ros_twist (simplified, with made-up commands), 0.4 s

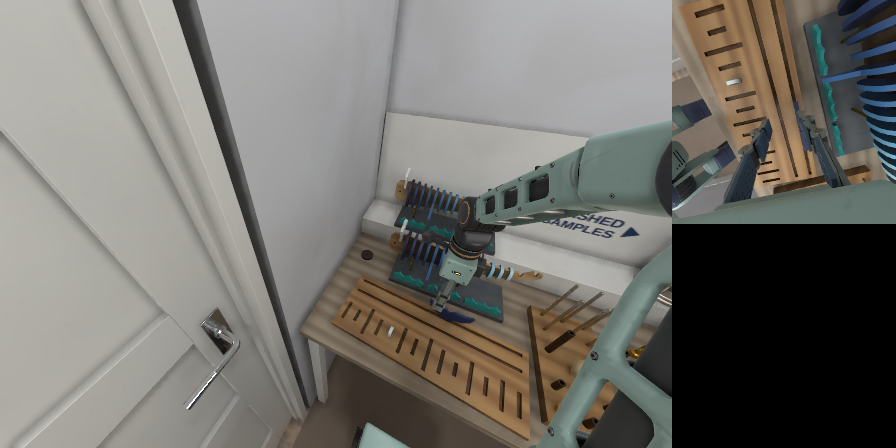R 443 78 142, 0 0 -100, 100 -6 0, 45. Base. Camera -4 173 699, 69 34 -64, 44 -90 0

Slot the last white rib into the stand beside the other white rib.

twist: {linear: {x: -0.145, y: 0.146, z: -0.101}, angular: {x: -0.02, y: 0.01, z: -0.02}}
gripper: {position: 0.045}
cmd_vel: {linear: {x: 0.000, y: 0.000}, angular: {z: 0.000}}
